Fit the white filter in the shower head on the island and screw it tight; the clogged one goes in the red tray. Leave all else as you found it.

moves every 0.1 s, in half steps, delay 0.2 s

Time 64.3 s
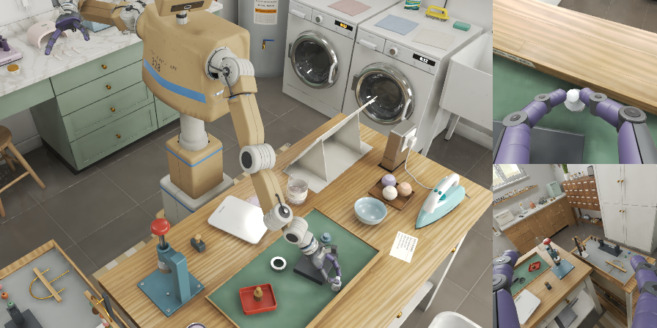C543 R354697610516527405406534493126t500426646i500574647e330713718 L579835475563574476464500407012t500512646i500483647e513757534

Lt500491495i500514494
hold
Lt500490496
Li500514495
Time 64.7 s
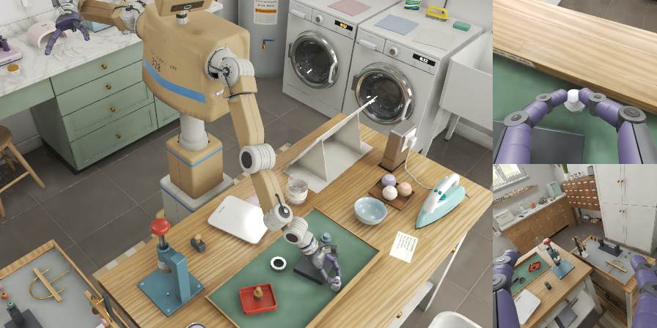C543 R354696610516527405406534493126t500426646i500574647e330713718 L579835475562574476464500407010t500511645i500485646e513757534

L501502498
hold
hold
hold
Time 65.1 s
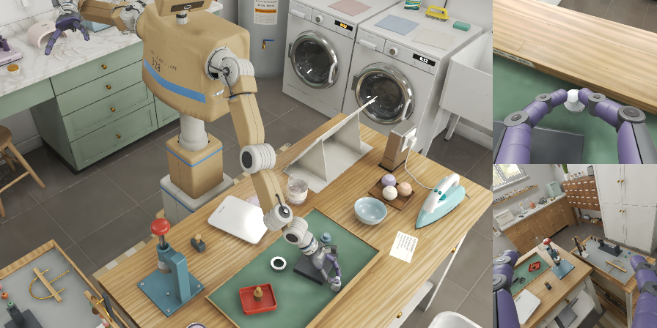C543 R354696610516527405406534493126t500426646i500574647e330713718 L579835474563574476464500407010t500511646i500485646e513756534

L503482499500504500500
L501458503500510500500
L497440512500520500500
L492430518500528500500
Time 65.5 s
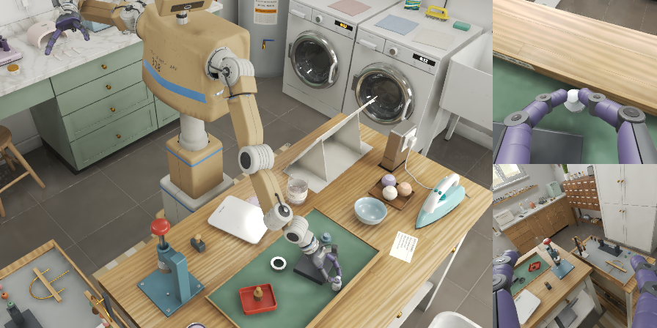C543 R354696610516527405406533493126t500426646i500574647e330713718 L580832474562574475462500408010t500511646i500485646e512758535

L488424529500536500500
L481420544498542499500e479554580
L473426560498544499500
L464436574500548500500
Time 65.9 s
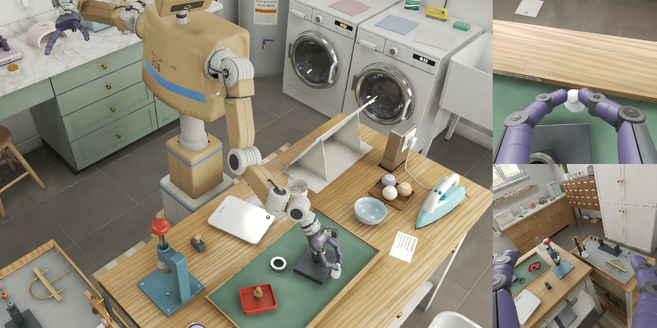C543 R354697610516527405406534493126t500426646i500574647e330713718 L577817478555575462444500417010t500511646i500485646e503770547

L463454578500544500500
L466476577500540500500
L472500562500530500500
L482522538502520501500
